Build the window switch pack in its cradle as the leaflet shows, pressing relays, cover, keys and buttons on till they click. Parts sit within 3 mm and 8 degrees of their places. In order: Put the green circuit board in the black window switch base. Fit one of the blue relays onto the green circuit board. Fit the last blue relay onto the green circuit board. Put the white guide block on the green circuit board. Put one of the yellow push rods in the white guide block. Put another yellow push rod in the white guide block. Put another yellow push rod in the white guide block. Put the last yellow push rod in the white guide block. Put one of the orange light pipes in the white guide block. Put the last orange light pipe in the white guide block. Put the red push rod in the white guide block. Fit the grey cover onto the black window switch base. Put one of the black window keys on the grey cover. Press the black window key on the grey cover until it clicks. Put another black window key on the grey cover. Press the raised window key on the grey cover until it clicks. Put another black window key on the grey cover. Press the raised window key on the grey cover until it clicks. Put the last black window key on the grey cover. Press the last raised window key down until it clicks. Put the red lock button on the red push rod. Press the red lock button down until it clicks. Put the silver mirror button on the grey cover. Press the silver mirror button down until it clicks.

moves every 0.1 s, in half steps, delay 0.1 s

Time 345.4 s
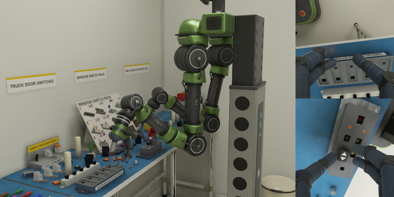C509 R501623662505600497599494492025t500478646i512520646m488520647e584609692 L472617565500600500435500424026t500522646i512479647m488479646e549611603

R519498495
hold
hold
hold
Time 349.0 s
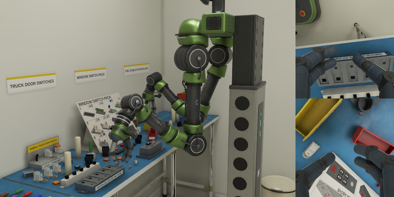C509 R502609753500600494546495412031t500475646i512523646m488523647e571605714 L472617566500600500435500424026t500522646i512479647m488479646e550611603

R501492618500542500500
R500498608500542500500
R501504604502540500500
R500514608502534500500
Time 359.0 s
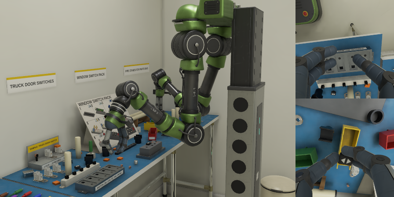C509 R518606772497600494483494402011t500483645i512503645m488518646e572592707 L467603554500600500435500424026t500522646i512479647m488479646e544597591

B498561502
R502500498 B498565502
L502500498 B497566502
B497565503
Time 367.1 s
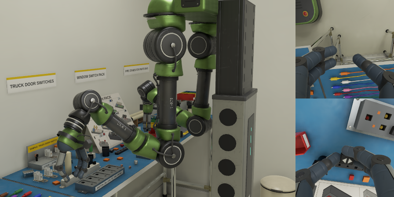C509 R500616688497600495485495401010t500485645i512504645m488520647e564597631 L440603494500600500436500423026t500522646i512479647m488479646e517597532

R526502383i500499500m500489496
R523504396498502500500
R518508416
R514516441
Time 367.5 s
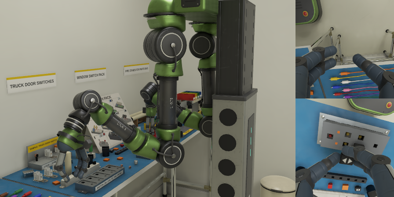C509 R504616666497600495484495401010t500485645i512504645m488520647e576597626 L440603494500600500436500423026t500522646i512479647m488479646e516597532

R509522461
R506518479
hold
hold
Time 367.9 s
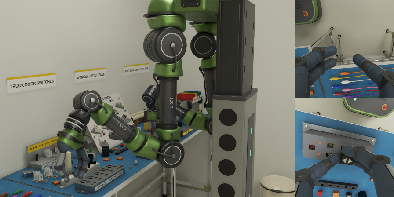C509 R506619658497600495483495402010t500485645i512504645m488519647e582596626 L440603494500600500436500423026t500522646i512479647m488479646e516597532

hold
R502500500
hold
R502502502
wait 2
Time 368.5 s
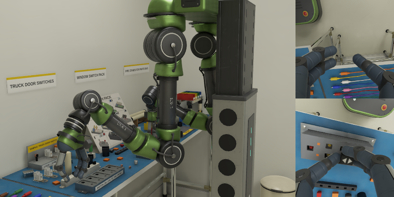C509 R506620658497600495483494402010t500485645i512504645m488519647e582596626 L440603494500600500436500423026t500522646i512479647m488479646e516597532

hold
R505508505500498502500
R507518507497496506500
R507526507
R506526503
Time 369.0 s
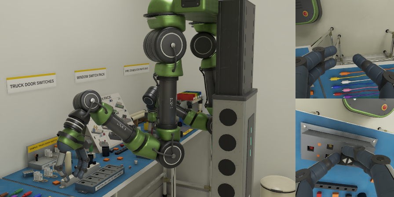C509 R506621658497600494484494401010t500485645i512504645m488519647e584596625 L440603494500600500436500423026t500522646i512479647m488479646e516597532

R504518501
hold
hold
hold
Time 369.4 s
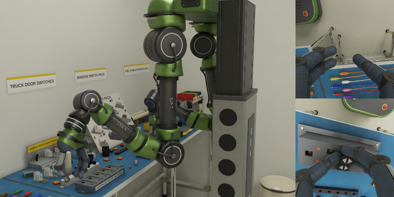C509 R507625659495600493485492401010t500485645i512504645m488519647e586595624 L440603494500600500436500423026t500522646i512479647m488479646e516597532

R500502502496498497500
R500504502495498495500
R500508502495498495500
R502510500
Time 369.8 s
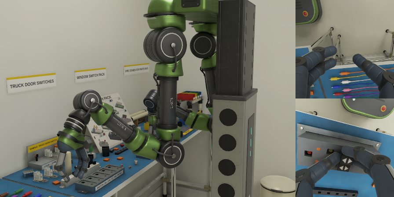C509 R507625659497600491486491401010t500485645i512504645m488519647e585595624 L440603494500600500436500423026t500522646i512479647m488479646e516597532

R502508500t500507498m500488496
hold
hold
hold
R502500500t500505499i500499500m500491497
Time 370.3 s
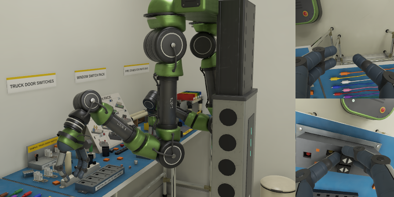C509 R507626659498600490486490401010t500485645i512504645m488519647e584595624 L440603494500600500436500423026t500522646i512479647m488479646e516597532

Rt500502499m500497499
Rt500499500i500501500m500501500
Rt500498500i500502500m500502500
Rt500496500i500504500m500503500
Rt500495500i500505500m500504500
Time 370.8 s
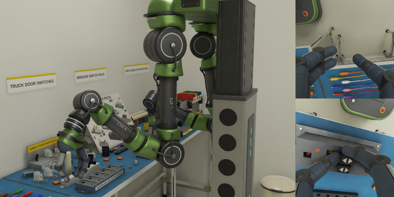C509 R507626659498600490486490401012t500484645i512505645m488522647e584596624 L440603494500600500436500423026t500522646i512479647m488479646e516597532

Rt500490501i500518501m500507500
Rt500489501i500516501m500504500
Rt500489501m500499500
Rt500491501m500496499
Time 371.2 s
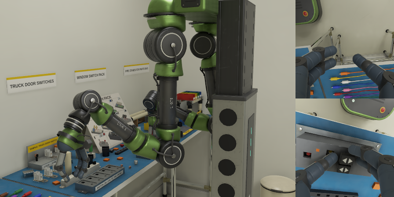C509 R507626659498600490486490401027t500478644i512518646m488527647e584596624 L440603494500600500436500423026t500522646i512479647m488479646e516597532

R500498500t500492501m500496499
R499482494m500498500
R496464487t500495501
R490466472t500503500
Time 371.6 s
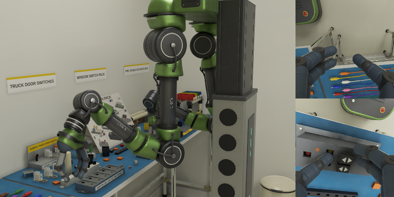C509 R507626659498600490486490401035t500471645i512523646m488524646e584596625 L440603494500600500436500423026t500522646i512479647m488479646e516597532

R485482459t500506500
R490496466t500506500
R495498481t500504500
hold
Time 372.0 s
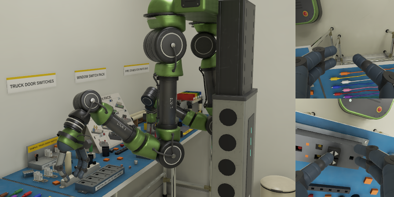C509 R504621653498600491486490401033t500474645i512523646m488523647e582596627 L440603494500600500436500423026t500522646i512479647m488479646e516597532

hold
R502500500
hold
R502508500
R502514500
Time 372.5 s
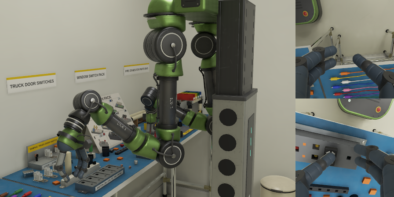C509 R504621653498600490486490401031t500475645i512523646m488523647e582596627 L440603494500600500436500423026t500522646i512479647m488479646e516597532

R502520500
R502522500
R502526498
R502524498
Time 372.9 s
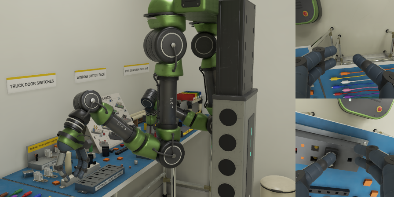C509 R504624653498600491486491401029t500477645i512523646m488523647e582596627 L440603494500600500436500423026t500522646i512479647m488479646e516597532

R502522498
Rt500497502
hold
Rt500496503
Rt500495503
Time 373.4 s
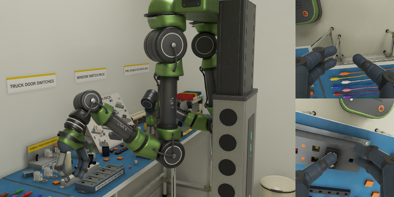C509 R504624653498600492486492401028t500478644i512523646m488523647e583596627 L440603494500600500436500423026t500522646i512479647m488479646e517597532

Rt500494504
hold
R500516498t500493504
R494496497496500499500
R484476497500500500500t500496502m500499500
R464470498500494502500i500499500
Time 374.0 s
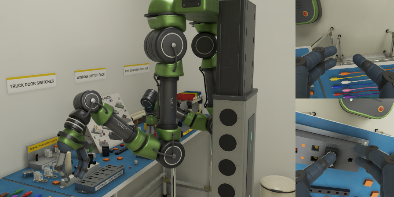C509 R504623653498600492486492401031t500475646i512523646m488523647e582596627 L440603494500600500436500423026t500522646i512479647m488479646e517597532

R444474493500488502500t500502499
R419486486500478500500t500503499m500499500
R398494481502470500500
R382496480502466500500
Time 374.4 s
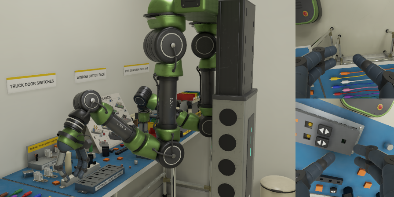C509 R492620651499600493495493400029t500476646i512522646m488522647e573597629 L440603494500600500436500423026t500522646i512479647m488479646e516598532

R374498477502464500500
R373498473502464500500
R374500467502466502500
R377498457502466502500
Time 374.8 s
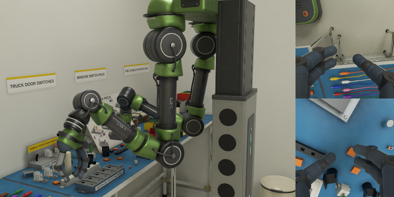C509 R472619648501600494514494401028t500477646i512522646m488522647e554597630 L440603494500600500436500423026t500522646i512479647m488479646e516597532

R381498448502466502500
R387498436502464502500
R391500427500464502500
R398500420500466502500
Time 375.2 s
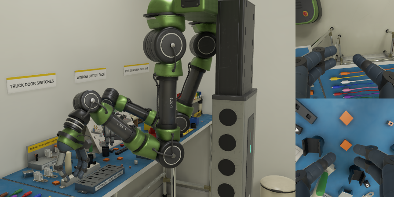C509 R448619637502600496538495407028t500477646i512522646m488522647e536593628 L440603494500600500436500423026t500522646i512479647m488479646e517597532

R403500415500466502500
R407502411502464502500
R413504412502464502500
R427508427502468502500
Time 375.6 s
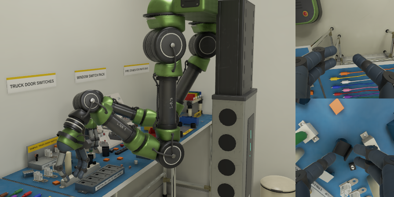C509 R430620622503600497557496418028t500477646i512522646m488522647e522586623 L440603494500600500436500423026t500522646i512479647m488479646e517597532

R444514444500474502500
R458528459500484502500
R467540466
R478546476
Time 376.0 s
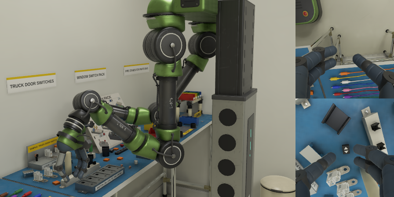C509 R419623612503600498568496427028t500477646i512522646m488522647e514581619 L440603494500600500436500423026t500522646i512479647m488479646e517597532

R488544488
R498530498
R502514500
hold
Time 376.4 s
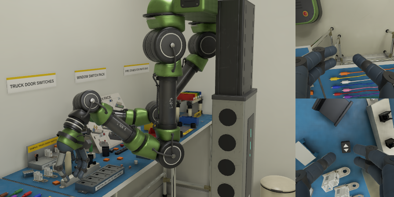C509 R417631610503600498568496427028t500477646i512522646m488522647e511579617 L440603494500600500436500423026t500522646i512479647m488479646e517597532

hold
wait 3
R502496502
hold
hold
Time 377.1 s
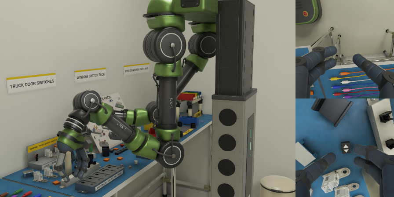C509 R417631610502600498568497427028t500477646i512522646m488522647e512579617 L440603494500600500436500423026t500522646i512479647m488479646e517597532

R504498501
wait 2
R504510499500498500500
R507520497
R509530497
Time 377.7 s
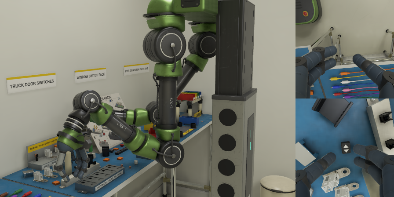C509 R417631610502600498569497427028t500477646i512522646m488522647e512579617 L440603494500600500436500423026t500522646i512479647m488479646e517597532

R506530499
R504528499
R502522500
R502512500
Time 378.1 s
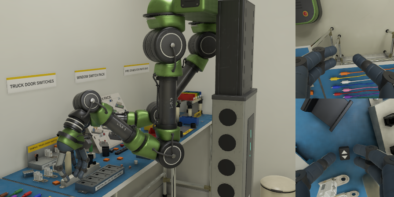C509 R418636609503600498569496428028t500477646i512522646m488522647e513580617 L440603494500600500436500423026t500522646i512479647m488479646e517597532

hold
hold
hold
Rt500505499i500497500m500496500
Rt500506499i500496500m500495500
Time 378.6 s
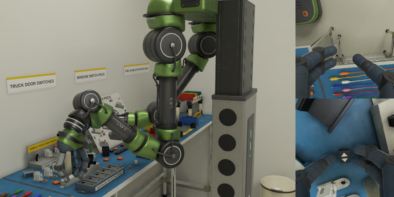C509 R418638609503600498569497428028t500477646i512522646m488522647e513580617 L440603494500600500436500423026t500522646i512479647m488479646e517597532

Rt500506500i500496500m500495500
Rt500505500i500496500m500495500
Rt500504500i500496500m500495500
Rt500505500i500496500m500495500
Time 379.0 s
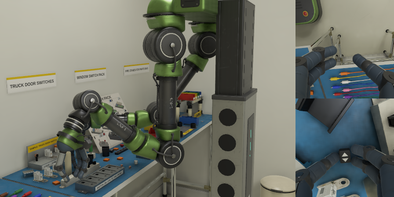C509 R418638609503600498569497428018t500483646i512518646m488517647e513580617 L440603494500600500436500423026t500522646i512479647m488479646e517597532

Rt500501500i500501500m500499500
Rt500504498i500498499m500497498
Rt500507496i500495498m500494497
Rt500508496i500494498
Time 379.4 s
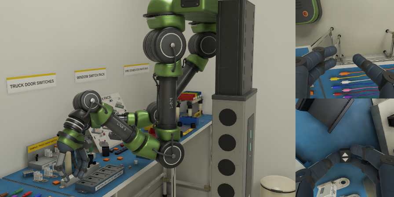C509 R418638609503600498569497428016t500484646i512517647m488516647e513580617 L440603494500600500436500423026t500522646i512479647m488479646e517597532

R504496501t500507497
R510482500t500506498
R520466499500498500500
R536454500500494500500
